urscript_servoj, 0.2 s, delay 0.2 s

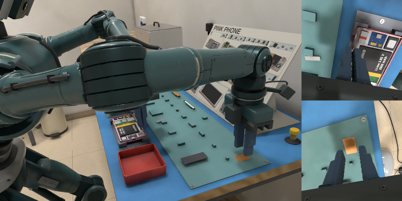R joints 111 47 -120 72 -72 81 23, 550 -360 37, 0 0 -100, -5 -100 0, 25. L joints 108 -11 -102 83 -71 78 0, 360 -142 42, 2 1 -100, -100 1 -2, 4. Torso joints 264. Base. Camera 222 -735 376, 26 88 -40, 95 -31 -9
servoj([1.9301, 0.8183, -2.0914, 1.2557, -1.2621, 1.4126, 0.4005]) # right
rq_move(197) # right
servoj([1.8880, -0.1889, -1.7744, 1.4513, -1.2428, 1.3646, -0.0060]) # left
rq_move(247) # left
set_torso([0.264])
set_base([0.000, 0.000, 0.0000])

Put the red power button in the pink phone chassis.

servoj([1.8833, -0.1841, -1.7786, 1.4577, -1.2475, 1.3580, -0.0056]) # left
